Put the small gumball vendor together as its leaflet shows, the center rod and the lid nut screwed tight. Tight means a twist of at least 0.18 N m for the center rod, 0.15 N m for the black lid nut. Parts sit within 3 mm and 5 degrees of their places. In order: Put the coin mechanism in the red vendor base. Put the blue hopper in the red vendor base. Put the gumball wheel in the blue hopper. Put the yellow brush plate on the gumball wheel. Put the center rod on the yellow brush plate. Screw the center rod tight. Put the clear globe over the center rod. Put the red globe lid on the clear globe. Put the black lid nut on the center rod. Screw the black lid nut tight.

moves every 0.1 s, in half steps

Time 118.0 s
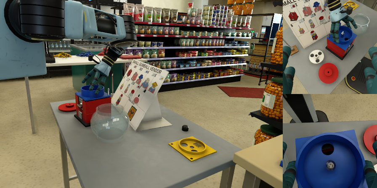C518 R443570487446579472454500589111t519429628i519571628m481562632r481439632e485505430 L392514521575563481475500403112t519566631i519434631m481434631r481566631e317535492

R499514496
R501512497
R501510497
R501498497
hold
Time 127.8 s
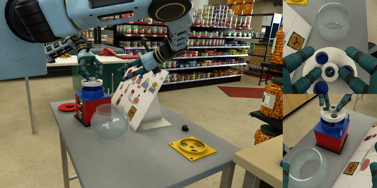C518 R493545458426554541549500587111t519426627i519573627m481573627r481426627e514484368 L447556487541572445419501441046t519531631i519469631m481480630r481521630e355546504

L499514498
L497514499500500500500
L497514499
L497514499
L499514498
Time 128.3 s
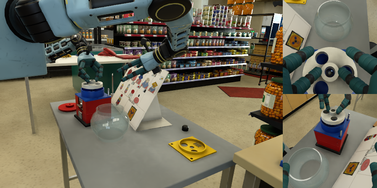C518 R493545458426554541549500587111t519426627i519573627m481573627r481426627e514484368 L447559487541572444419501441046t519531631i519469631m481480630r481521630e354546503

L499514498
L499514498
L497514499
L497514499
L497514499
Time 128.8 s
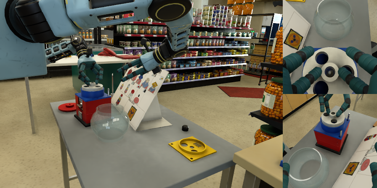C518 R493545458426554541549500587111t519426627i519573627m481573627r481426627e514484368 L447562487541572444419501441046t519531631i519469631m481480630r481521630e353547503

L499514498
L499514498
L499514498
L497514499
L497514499
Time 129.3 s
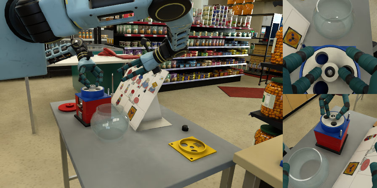C518 R493545458426554541549500587111t519426627i519573627m481573627r481426627e514484368 L447565487541572444419501441046t519531631i519469631m481480630r481521630e352547502

L497514499
L497514499
L497514499
L497512499
L499512498
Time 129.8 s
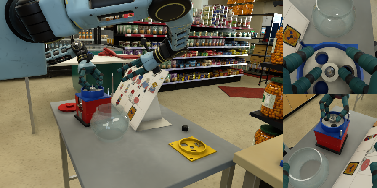C518 R493545458426554541549500587111t519426627i519573627m481573627r481426627e514484368 L447568487541572444419501441046t519531631i519469631m481480630r481521630e352548501

L499512498
L499514498
L497512499
L499498498
hold
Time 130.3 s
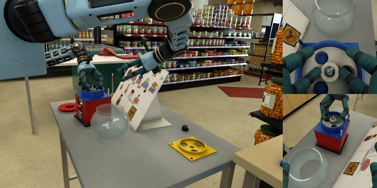C518 R493545458427554541549500587111t519426627i519573627m481573627r481426627e514484369 L447569487541572445419501441046t519531631i519469631m481480630r481520629e351548501

hold
hold
hold
hold
R502502474500478500500t500504502i500497502m500498501r500506503 Lm500513496r500487496
R506506445501454502500t500505503i500495503m500497503r500507504 L497498499m500506498r500495498
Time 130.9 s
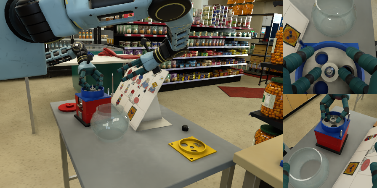C518 R493545458426554539547500588111t519427627i519573627m481573627r481427628e514484369 L447569487541572444419501441046t519531631i519469631m481480630r481520630e352548501

R505508402502428503500t500505503m500497502r500506503e505520521 Lt500501500i500499500m500499500r500501500
R504508368502412506500t500504502i500496502m500496502e505524514 L497496502t500503500i500497500m500497500r500503500
R504508347499400506500t500503501i500495502m500494502r500506502 L493484505m500496500r500503500
R509510343499394506500t500509503i500486505m500485505r500515505 L488468508500498500500t500501500i500498500
R517516352498390504500t500503501i500495502m500495502r500504501 L473448516499492498500m500492500r500507500
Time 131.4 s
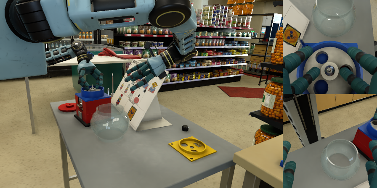C518 R494547432415552493491499600111t519435631i519564631m481565631r481437632e514487371 L446567487541572444419501441051t519534631i519467631m481476630r481524630e351547502

R526520368497390502500t500498499i500503499m500502499r500496498 L455432526499482498500m500492501r500508501
R535526389497388499500m500506498r500492497 L427416535497472499500m500493501r500507501
R544532412501388497500t500497499 L407404542496464498500r500505501e398456500
R555540435504388495500 L392398548496460498500m500497500e384450487
R567548456505390494500m500501500 L386398549495460496500e386452472
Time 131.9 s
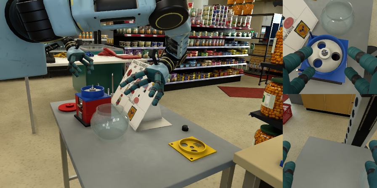C518 R502553409443553437425498566111t519433630i519567631m481566630r481434631e514488378 L433550495553571453432501426051t519533631i519467631m481468631r481532631e335540502

R580556482510390493500 L385400552495458496500m500499500e403468458
R591562505514392493500 L385402552495458496500e427490446
R603570529520392494500 L387402554497456495500
R612576549524394496500e489508554 L387404554497456495500
R616580566524396500500e490518546 L389406554497458495500
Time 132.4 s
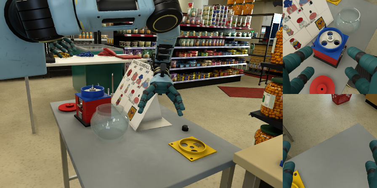C518 R522566410500562421400498498111t519433630i519567630m481567630r481433630e513490389 L410530507568567470458501409051t519533631i519467631m481467631r481533631e320538492

R617582578527400503500e495532528 L395412553497462495500
R611582584526406506500e501556509 L412424546497470495500e489492495
R604580581525414507500e504564495 L432440535498478497500e477476499
R585572563520424508500e504558485 L459462521e478474500
R566562542515436507500e504546478 L478480510
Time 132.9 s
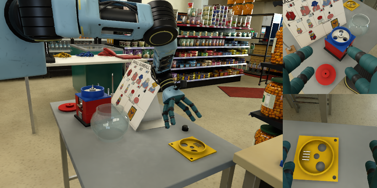C518 R545583426539574445420498440111t519433630i519567630m481567630r481433630e512500393 L393515516575564483478501403051t519533631i519467631m481467631r481533631e317537489

R539540522509456503500e504530478
hold
hold
R500502500
hold
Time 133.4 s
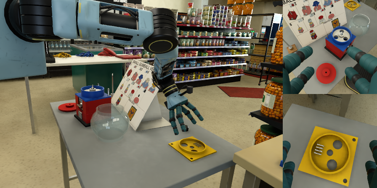C518 R550588429547576456433499426111t519433630i519567630m481567630r481433630e513504390 L392514517575564484478501402051t519533631i519467631m481467631r481533631e316536489

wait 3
R501500497 L499498496
hold
hold
L501498497
hold
hold
R503510493499490498500
R505524487497482495500
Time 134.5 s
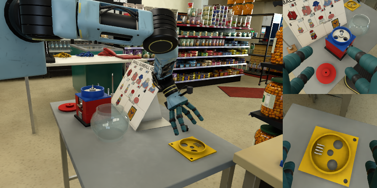C518 R550588429548576457433500425111t519433630i519567630m481567630r481433630e513504390 L392514517575564484478501402051t519533631i519467631m481467631r481533631e316536490

R512542479495478493500
R517554476495480493500e498536487
R520556476498486497500e497540492
R520552479499492498500e495538493
R518544483
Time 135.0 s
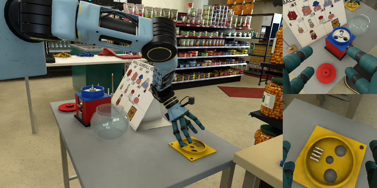C518 R554598425555574461443499418111t519433630i519567630m481567630r481433630e513510388 L393514517575564484478501402051t519533631i519467631m481467631r481533631e316536490

R515538487
R510526490
hold
hold
hold
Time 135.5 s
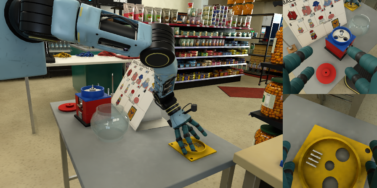C518 R556603424556573461443499418111t519433630i519567630m481567630r481433630e512513389 L393514517575564484478501402051t519533631i519467631m481467631r481533631e316536490

hold
Rm500497500r500503500
Rm500492502r500508502
Rm500482505r500518505
Rm500482504r500518504
Rm500483503r500518503
Rm500482503r500518503
Rm500482503r500518503
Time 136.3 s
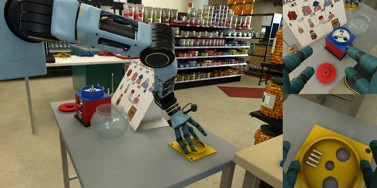C518 R556603424556573461443500418111t519433630i519567630m481557633r481442633e512513388 L392514517575564484478501402051t519533631i519467631m481467631r481533631e316536490

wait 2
R499486498500496500500
R497470499500492500500
R491444501501478502500
R482420505502462503500
R459396514504438509500
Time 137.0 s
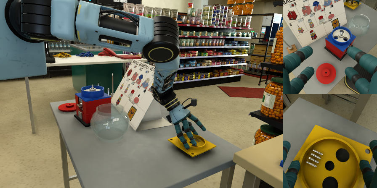C518 R555596424559574467452499412111t519433630i519567630m481557633r481442633e514507383 L393514517575564484478501402051t519533631i519467631m481467631r481533631e316536490

R435378525505418514500e509434379
R415374535503404515500
R403376542503398515500
R394386551500396514500
R389394557499396516500
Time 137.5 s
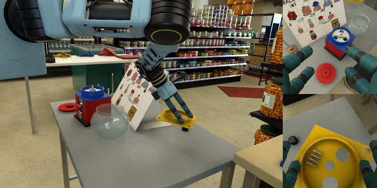C518 R539572432559580508514500401111t519433630i519567630m481557633r481442633e514496359 L392514516575564484478501402051t519533631i519467631m481467631r481533631e316536490

R384404561495396513500
R379410564494396512500
R374420567494394509500e493472486 L499500498
R371428570496394508500e498468504
R367436575497394507500
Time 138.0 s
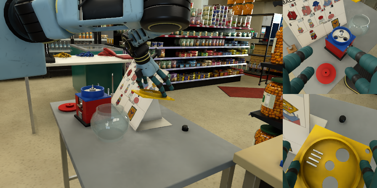C518 R514555446534585540577499436111t519433630i519567630m481557633r481442633e511490352 L393514517575564484478501402051t519533631i519467631m481467631r481533631e316536490

R364442577498394504500
R361452581499394503500
R360462582503394501500
R358472586507394503500e509472594
R356482587509396503500
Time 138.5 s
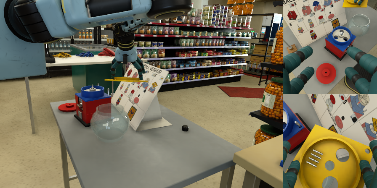C518 R486546463498586551600500504111t519433630i519567630m481557633r481442633e513484365 L393514517575565484478501402051t519533631i519467631m481467631r481533631e316536490

R357494589513398505500
R357506589516400509500
R364520589519402514500
R371530584519408516500
R390540573518418519500
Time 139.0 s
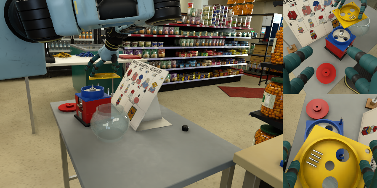C518 R457548481460581543574501567111t519433630i519567630m481557633r481442633e513489390 L392514517575565484478501402051t519533631i519467631m481467631r481533631e316536490

R410546560517430518500
R436548541513452515500
R459544526510472510500
R478530510506488508500
hold
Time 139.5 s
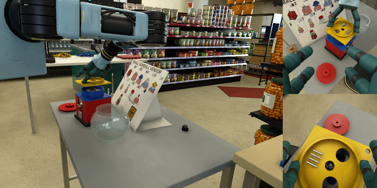C518 R444557490440573532547501588111t519433630i519567630m481557633r481442633e508503403 L392514517575565484478501402051t519533631i519467631m481467631r481533631e316536490

hold
hold
hold
R502502499502500499500
R502506499
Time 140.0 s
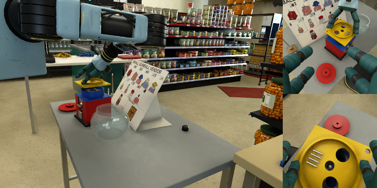C518 R443558490439573532547500588111t519433630i519567630m481557633r481442633e508504403 L392514517575564484478501402051t519533631i519467631m481467631r481533631e316536490

R502510499503500498500e500498500
R501512497e500500500
R501512497e498504504
R499514496e498508501
R501514497e498504504
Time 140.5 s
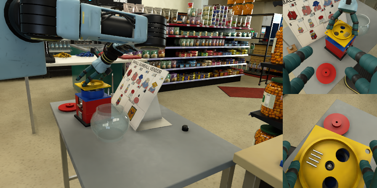C518 R443561490440573533547499588111t519433630i519567630m481557633r481442633e508505403 L392514517575564484478501402051t519533631i519467631m481467631r481533631e316536490

R501514497e498504504
R501512497
R501512497
R499514496
R499514496
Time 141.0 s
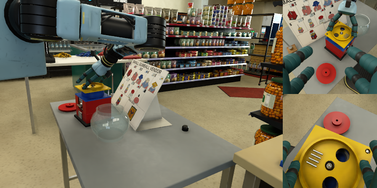C518 R444564490440573533547499588111t519433630i519567630m481557633r481442633e508506404 L392514517575564484478501402051t519533631i519467631m481467631r481533631e316536490

R501514497
R501512497
R501498497
hold
hold
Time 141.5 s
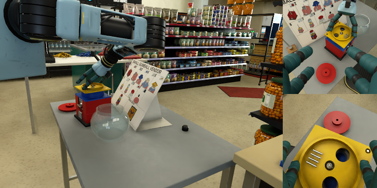C518 R444564490440573533547499588111t519433630i519567630m481557633r481442633e507506404 L392514517575564484478501402051t519533631i519467631m481467631r481533631e316536490

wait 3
Rm500487503r500513503
Rm500496501r500504501
Rt500499500i500501499m500501500r500499500
Rt500496499i500504498m500503500r500497500
Rt500496498i500503498m500504499r500496499
Ri500501500
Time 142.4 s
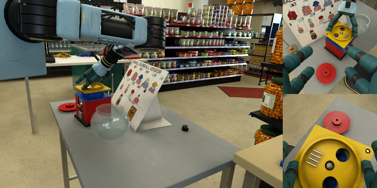C518 R444564490440573533547499588111t519430629i519570629m481561633r481439633e508506404 L392514517575564484478501402051t519533631i519467631m481467631r481533631e316536490

Rm500505498r500495498
Rt500501500m500506498r500494498
Rm500506498r500494498
Rm500505498r500496498
R501494497
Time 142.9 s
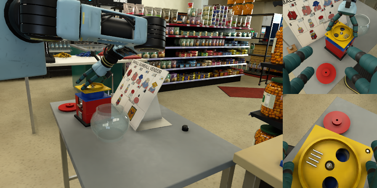C518 R444564490440573533547499588111t519430629i519569630m481568630r481432630e508506404 L392514517575564484478501402051t519533631i519467631m481467631r481533631e316536490

R505484494r500498499
R510468490
R520452484500504500500
R532436473500512500500
R552422452500526500500
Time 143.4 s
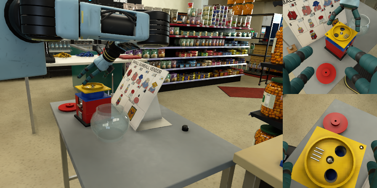C518 R447556487441573535550499587111t519430629i519569630m481569630r481430629e510503400 L392514517575564484478500402051t519533631i519467631m481467631r481533631e316536490

R570414432498540501500
R586414414498550501500e530436363
R591416403498556501500
R595420398499558503500
R595422398499560503500
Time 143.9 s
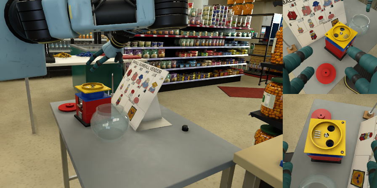C518 R465539471457572554578499563111t519430629i519569630m481569630r481430629e515491373 L392514517575564483478501402051t519533631i519467631m481467631r481533631e316537490

R596424400499560503500
R596422400497558502500
R592422405497552502500
R585424412498542501500
R573434426498528501500
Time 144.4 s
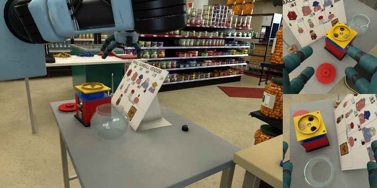C518 R485523452479572566595500530111t519430629i519569630m481569630r481430629e507492342 L392514516575564484478501402051t519533631i519467631m481467631r481533631e316536490

R558446443
R537466465497506499500
R519482482
hold
hold
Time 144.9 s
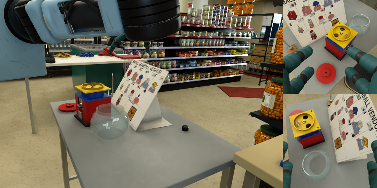C518 R491517446482573566596501526111t519430629i519569630m481569630r481430629e503494335 L393514517575564484478501402051t519533631i519467631m481467631r481533631e316536490

hold
B500500499
B500504490
B501511473
B503518455
B504523442
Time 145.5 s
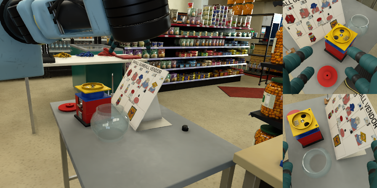C518 R492517441486573567598501520111t519430629i519569630m481569630r481430629e496494331 L398514519573565479471501404051t519533631i519467631m481467631r481533631e320536498

B504525435
B504525436
B503522444
B502517458
B501509476
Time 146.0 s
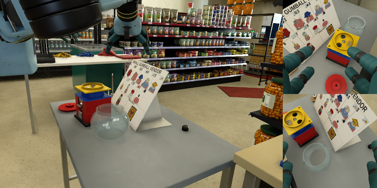C518 R491517431500573568600500499111t519430629i519569630m481569630r481430629e473494320 L415515526567564464452500412051t519533631i519467631m481467631r481533631e334536520

hold
hold
hold
hold
hold
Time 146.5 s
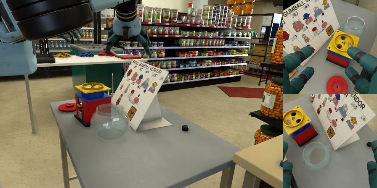C518 R491517429501573569600501498111t519430629i519569630m481569630r481430629e471494320 L417514525567565463451501413051t519533631i519467631m481467631r481533631e336536522

R479494514506488499500 L517524514502502501500t500493500i500507500m500507500r500493500
R460490527510474500500 L538548526502506504500t500488500i500512500m500512500r500488500
R439482538514458501500 L565578540505510509500t500488500i500512500m500512500r500488500
R428478542514452501500 L582598548510516516500t500496499i500507499m500506499r500493499
R429476537512456502500 L592610554515518520500t500487496i500521493m500521493r500479493
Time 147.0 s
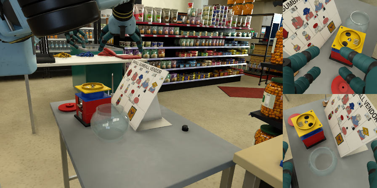C518 R483515435488569572599500516111t519430629i519569630m481569630r481430629e474493322 L425525530562568461446500416028t519522631i519478631m481478631r481522631e337533525

R438478529507468501500 L593608554520520524500t500496499i500507498m500506498r500494498
R458484517504482501500 L578594550519516521500t500488496i500518493m500518493r500482493
R477492507 L562576547518512519500t500505502i500492503m500492503r500508503
L553564548519508518500e565466537
L554558551521506519500t500507503
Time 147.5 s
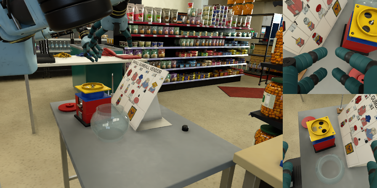C518 R474512439478566571596500530111t519430629i519569630m481569630r481430629e477491325 L441544540545581462436499423016t519517630i519486629m481485629r481514629e345515537

L568562562525508523500m500495502r500506502
L586566575532510534500
L595560590542510544500
L593546601551508552500
L573532595551504551500
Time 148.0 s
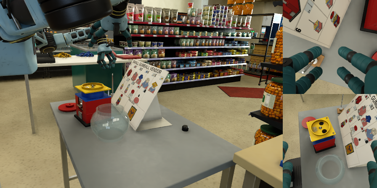C518 R475512439478566571596500530111t519430629i519569630m481569630r481430629e477491325 L457557557522595477431499428024t519520631i519480631m481480631r481520631e376523539

L546528573548500546500
L522522546538498533500
L507512523
R496498499 L501504511
hold
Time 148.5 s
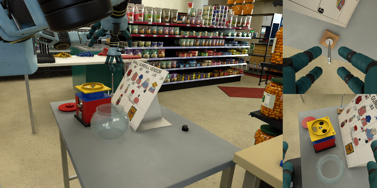C518 R474512439478566572595500530111t519430629i519569630m481569630r481430629e477491325 L462562568500600499431499427024t519520631i519480631m481480631r481520631e393518536

hold
hold
L498528496500498500500
L497556495500496500500
L495572496
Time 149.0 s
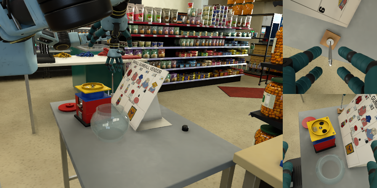C518 R474512439478566572595500530111t519430629i519569630m481569630r481430629e477491325 L462565568500600500432500427024t519520631i519480631m481480631r481520631e393519536

L497570497
L497562500
L498556499
L498552499
L498546499
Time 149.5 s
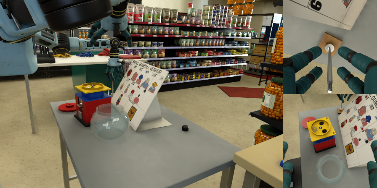C518 R474512439478566572595500530111t519430629i519569630m481569630r481430629e477491325 L462579568500600500433500426024t519520631i519480631m481480631r481520631e393524534

L498532499
hold
hold
hold
hold
Lm500512498r500488498
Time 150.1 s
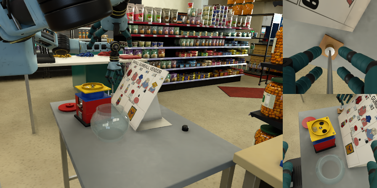C518 R474512439478566572595500530111t519430629i519569630m481569630r481430629e477491325 L462583568500600500433500426024t519520631i519480631m481480631r481520631e393525534

Lm500516494r500484494
Lm500516494r500484494
Lm500515492r500485492
Lm500515492r500485492
L497498497
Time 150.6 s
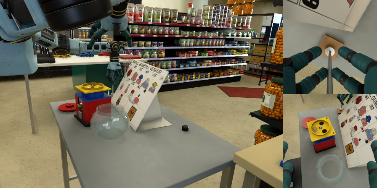C518 R474512439478566572595500530111t519430629i519569630m481569630r481430629e477491325 L462583568500600500433500426024t519520631i519480631m481491628r481510628e393525534

hold
hold
hold
L498480499
L497460497500494500500
L494436495500480500500e495490506
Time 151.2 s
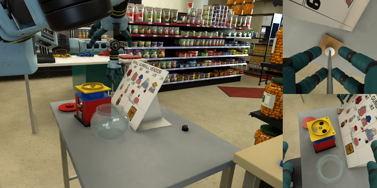C518 R475512439478566572595500530111t519430629i519569630m481569630r481430629e477491325 L462580568500600500434500425024t519520631i519480631m481491628r481509628e393524534

L488416490500462500500
L477390481500442500500
L467366474500426500500
L458350463500416500500e465454528
L453342457499412502500e458434530
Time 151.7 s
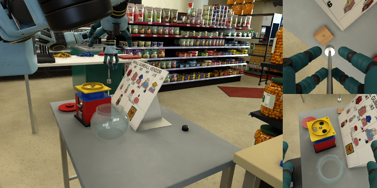C518 R474512439478566572595500530111t519430629i519569630m481569630r481430629e477491325 L457556563501600501472501404024t519520631i519480631m481491628r481509628e387520538

L451344450499410502500e456414532
L449348446499408502500e460406527
L448352440496406502500e461406520
L448356434496402502500e466410514
Re500496503 L448362430496400502500e467404506
